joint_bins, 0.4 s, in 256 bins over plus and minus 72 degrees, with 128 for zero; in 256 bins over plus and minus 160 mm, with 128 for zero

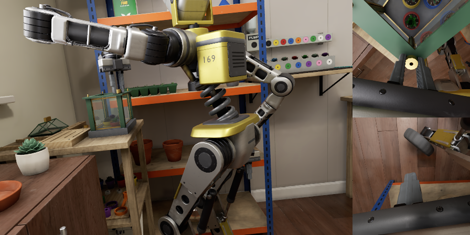R joints -58 10 4 100 -158 48 -150, -24 -270 528, -8 11 -99, 64 77 3, 0. L joints 115 56 -96 134 -70 91 -120, 297 180 1009, 0 0 -100, -30 -95 0, 21. Torso joints 379. Base. Camera -469 763 1033, 63 -76 -17, -77 -62 -10

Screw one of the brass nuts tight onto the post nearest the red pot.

128 128 128 128 128 128 128 1 124 129 132 128 127 130 65 34 128 128 128 128
